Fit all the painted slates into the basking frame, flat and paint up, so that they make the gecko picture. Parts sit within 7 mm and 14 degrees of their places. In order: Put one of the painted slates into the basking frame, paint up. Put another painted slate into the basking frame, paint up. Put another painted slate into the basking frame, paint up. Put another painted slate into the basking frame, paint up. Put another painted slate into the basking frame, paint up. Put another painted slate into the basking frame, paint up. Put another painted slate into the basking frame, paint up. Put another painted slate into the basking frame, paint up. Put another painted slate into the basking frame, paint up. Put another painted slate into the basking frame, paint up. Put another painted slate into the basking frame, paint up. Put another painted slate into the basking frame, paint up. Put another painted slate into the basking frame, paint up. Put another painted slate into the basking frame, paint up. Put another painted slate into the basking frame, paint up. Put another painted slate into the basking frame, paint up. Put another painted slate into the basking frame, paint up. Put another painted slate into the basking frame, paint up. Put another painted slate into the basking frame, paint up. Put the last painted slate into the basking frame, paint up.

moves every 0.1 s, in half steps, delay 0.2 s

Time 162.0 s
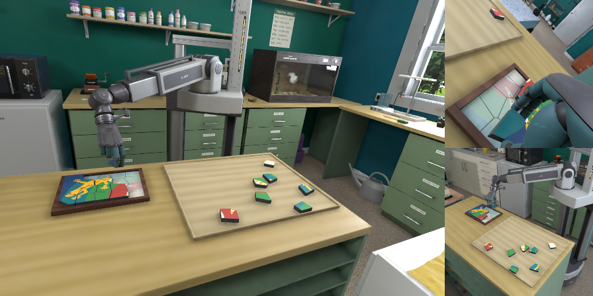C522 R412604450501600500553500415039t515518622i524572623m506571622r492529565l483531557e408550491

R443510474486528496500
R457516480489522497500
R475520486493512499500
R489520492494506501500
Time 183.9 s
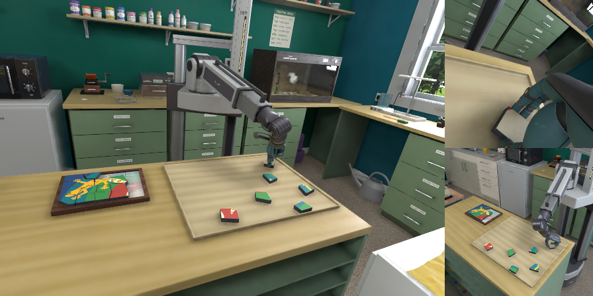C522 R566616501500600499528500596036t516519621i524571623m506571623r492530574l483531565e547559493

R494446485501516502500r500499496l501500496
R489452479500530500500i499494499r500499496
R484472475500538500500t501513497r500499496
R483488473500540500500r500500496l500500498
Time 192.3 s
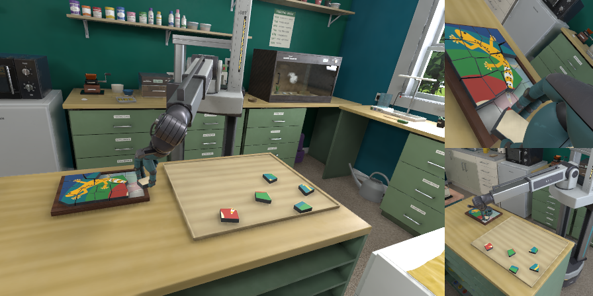C522 R446605424500600500429500571036t516519621i524570623m506570623r492528564l483531556e471551433

R476506490500538500500
R477512492500534500500
R486520496500522500500
R495522498
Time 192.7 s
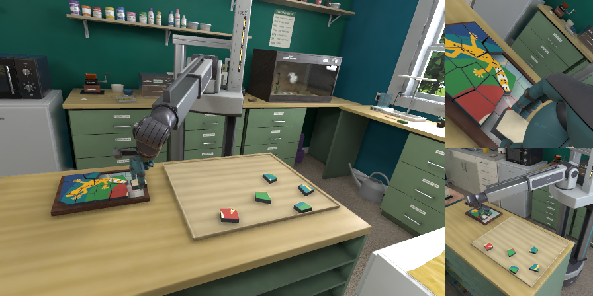C522 R441606422500600500452500588036t516519621i524570623m506570623r492528564l483531556e461552425

R498514501
hold
hold
hold
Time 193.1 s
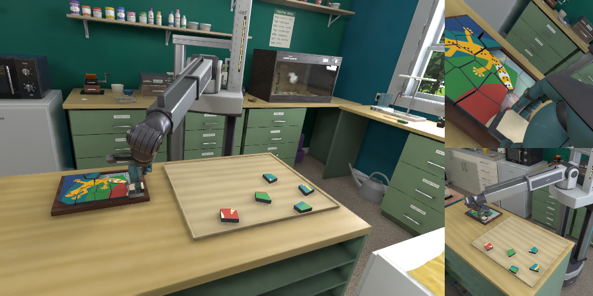C522 R440609422500600500458500591036t516519621i524570623m506570623r492528564l483531556e458555423

hold
R499502503
R497506506500498500500
R497508506
R497508504500498500500
R500510500
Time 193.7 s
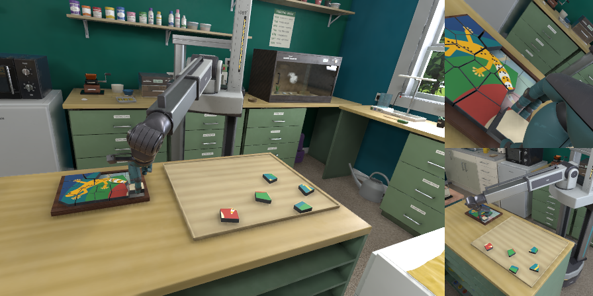C522 R439610423500600500457500590036t516519621i524570623m506570623r492528564l483531556e458556424

R500512500
R498510501
R494506501
R492504502496500497500
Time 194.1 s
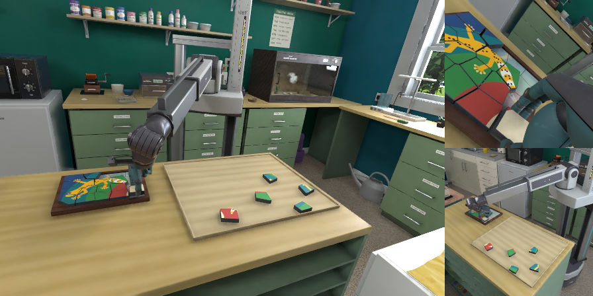C522 R439612423500600500456500590036t516519621i524570623m506570623r492528564l483531556e458558424

R493506504485500492500
R496506505481500490500
hold
R501500497
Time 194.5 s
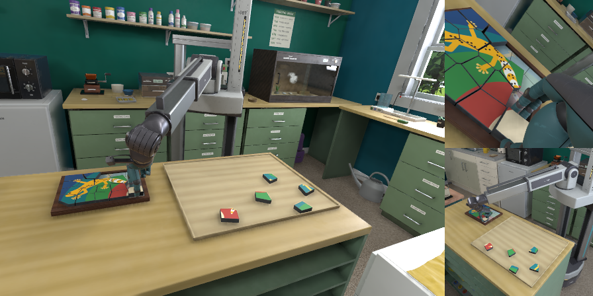C522 R438613424503600493456507590036t516519621i524570623m506570623r492528564l483531556e456558427

hold
hold
hold
R498502501t500507499i500496499m500496499r500500499
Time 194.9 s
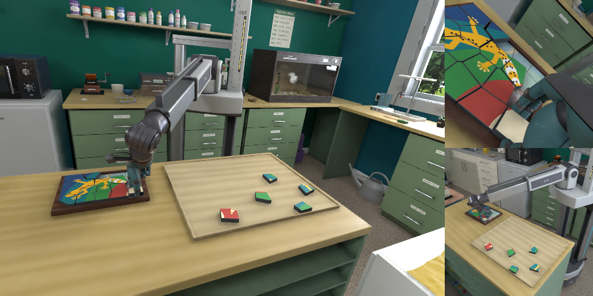C522 R438614423505599491457511589036t516519621i524570623m506570623r492528564l483531556e455557429

Rt500501500i500499500m500499500r500500499l500500501
Rt500499500i500501500m500501500r499500500l500500499
Rr499500500l501500500
Rt500499500i500501500m500501500r501500500l501500500
Ri500502500m500501500r501500500l500500501
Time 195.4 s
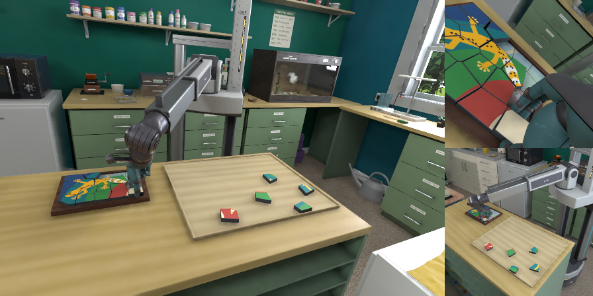C522 R438614423505599491457510589039t516517622i524571623m507571623r491528565l483531556e455557429

R500498500t500496500i500505500m500504500
R500494500t500493500i500510500m500511500r499501505l500500502
R504476498501498502500t500491500i500512500m500513500l500500505
R511460494504494503500t499490500i500512500m500513500r499502509l500501508
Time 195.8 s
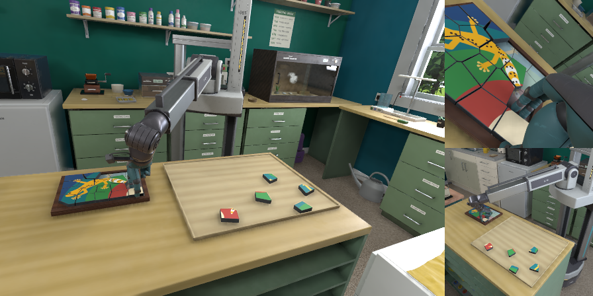C522 R438614424505599491457510589046t516514622i524575623m507574623r492528565l483531556e455557430

R536462487510482506500i500509499r500502508l499501507
R564474479513472507500t500497500r500501503l500501508
R580490475510466506500t500501501r500501503l500501507
R584498475506464503500t500502500m500501500
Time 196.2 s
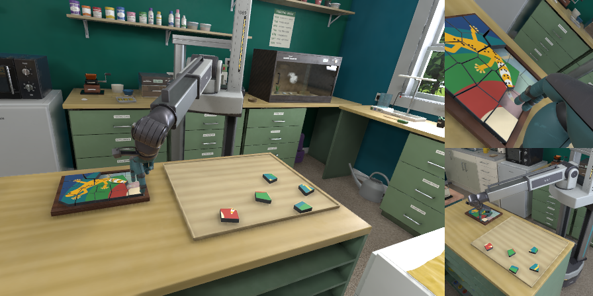C522 R444607422502600495449505586071t515503622i524589623m507589623r491531575l482532565e460552428

R585500477504460503500r500500502l500500502
R585500477501460502500l500500501
R585500477500460500500l500500501
R587500476499462498500
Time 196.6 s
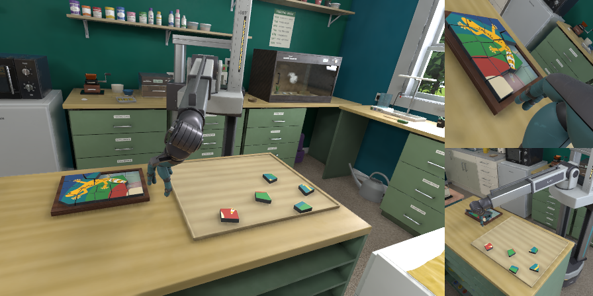C522 R461606417500600500427500569070t515505622i524590623m507590623r491531578l482532570e481553425

R587500476499462498500
R587500476499460498500
R585500477500460500500
R585500477500462500500
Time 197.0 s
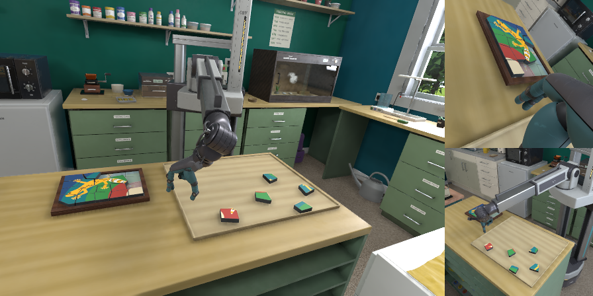C522 R480606412500600500411500546070t515505622i524590623m507590623r491531579l482532570e500553427

R587500476499462498500
R585500477499460498500
R581500477500462500500
R575502478500466500500
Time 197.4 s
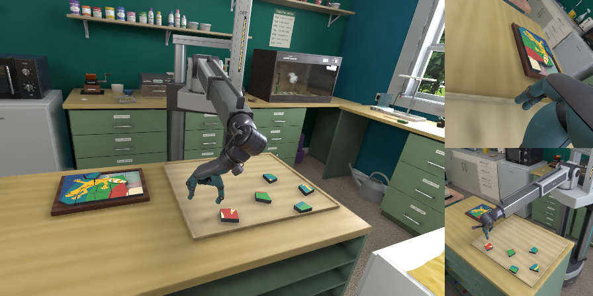C522 R498606407500600500402500519070t515505622i524590623m507590623r491531579l482532570e518553429

R563508482499472498500
R548514488499478498500
R526518493499486498500
R512518496
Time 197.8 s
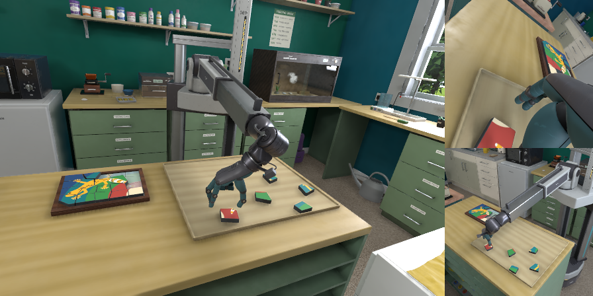C522 R513607403500600500400500496070t515505622i524590623m507590623r491531579l482532570e532553431

R501512497
hold
R497500499
hold
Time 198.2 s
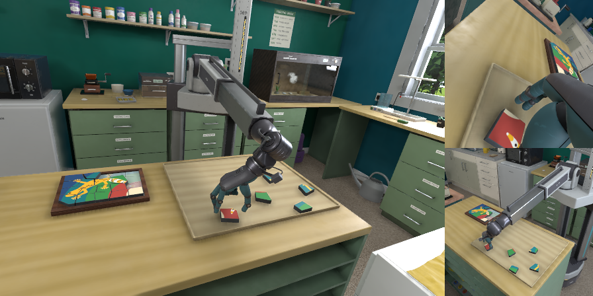C522 R516610402500600500400500491070t515505622i524590623m507590623r491531579l482532570e535556432

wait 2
R497514504500498500500t500503500i499497500m500497499
R497528506499498498500t500506500i499494500m500493499
R497528506499498498500t500509500i500491500m500491500
R496518502t500510500i500494500m500490500
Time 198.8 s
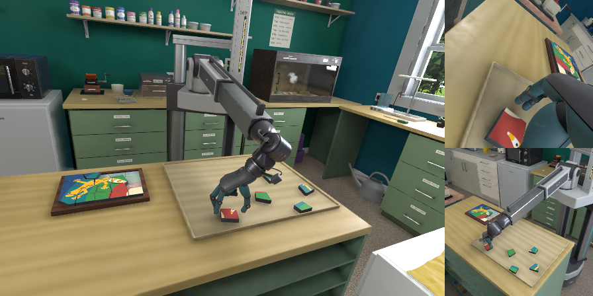C522 R516612403500600500400500491067t515507622i524588623m507588623r491531579l482532570e534557432

R499508498t500508500i500494500m500495500
Rt500500501i500499500m499500500
Rt501499500i500497500m500498500r500500498l501500500
R498502501t501504499i500495500m500495499r500499496l501499497
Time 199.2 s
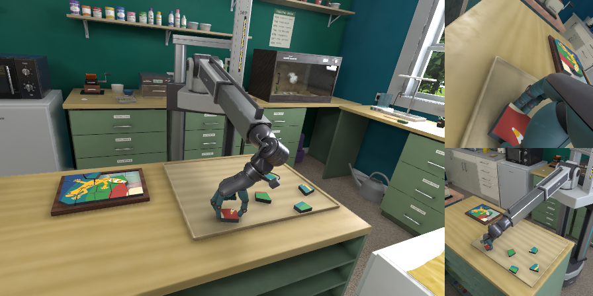C522 R516615403501600499400501490051t515515622i524580623m506580623r491531579l482532570e534561433

Rt501507499m500494499l502499496
Rt500508499m500496499r500499496l502499496
Rt500512498i499492500m500492499r500499496l502499496
R497496499r500499496l501499496
R497476499r500499496l501499496
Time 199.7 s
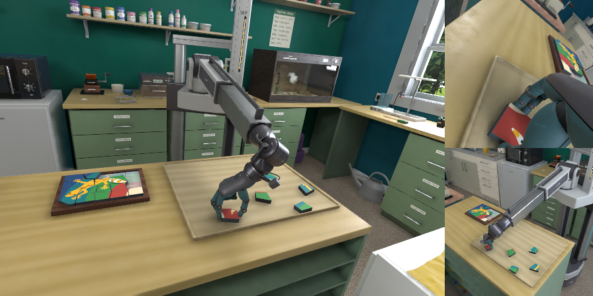C522 R516616403501600499400501490049t515514622i524579623m506578622r492530575l483531566e534561433

R494454501500498500500r500499496
R477444508501486502500r500499496l500500498
R458450515503472501500r500499496
R447466519502464499500
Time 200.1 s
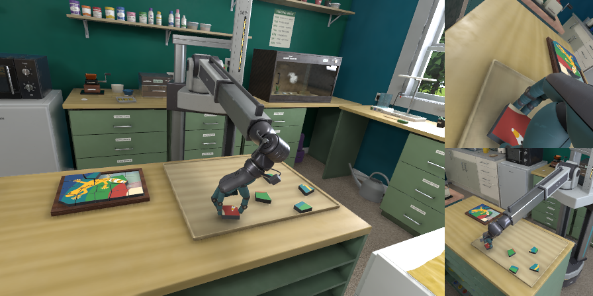C522 R515611403501600499401501490048t515514622i524578623m507577623r492529571l484530561e534557434

R443486521500462500500t500511498r500500496l500501499
R441498520500460500500
R443500521500460500500
R442500522500460500500t501510498i500494499m500494499r500500497l500501499
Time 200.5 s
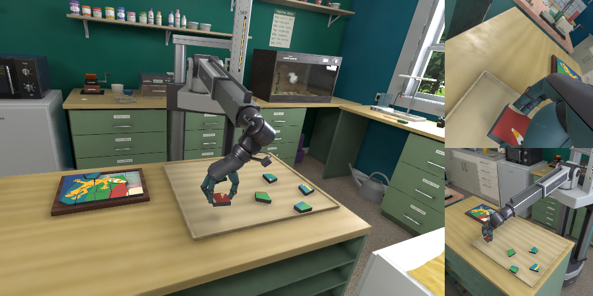C522 R506604407500600500406501467048t515514622i524578623m507577623r492528568l483530559e523551443

R442498522500462500500r500500497
R441498520500462500500
R441498520499462498500t500512498i499493500m499493499r500501498l501500500
R442500522499460498500
